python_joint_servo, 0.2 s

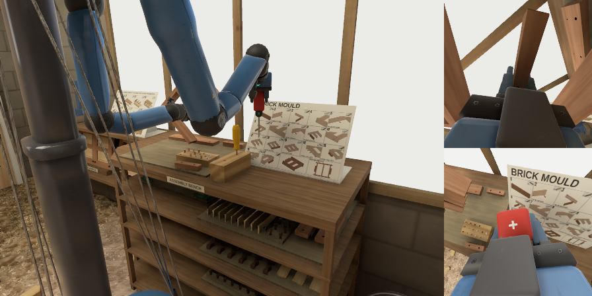R joints -13 17 110 18 -86 -21, 611 -28 298, 54 43 -72, 62 -78 0, 46. L joints 9 -8 100 -54 -14 -80, 588 342 215, 93 35 -12, -32 64 -70, 22. Torso joints 772. Base. Camera -261 -782 455, 63 72 -30, 74 -67 -3
right.servo_j([-0.219, 0.298, 1.912, 0.310, -1.502, -0.360])
right.gripper.move(0.046)
left.servo_j([0.161, -0.144, 1.739, -0.951, -0.240, -1.402])
left.gripper.move(0.022)
torso.move(0.772)
base.move(0.000, 0.000, 0.000)

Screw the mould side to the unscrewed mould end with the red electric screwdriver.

right.servo_j([-0.267, 0.291, 1.914, 0.303, -1.490, -0.350])
right.gripper.move(0.037)
left.servo_j([0.110, -0.115, 1.652, -1.361, -0.282, -1.149])
left.gripper.move(0.000)
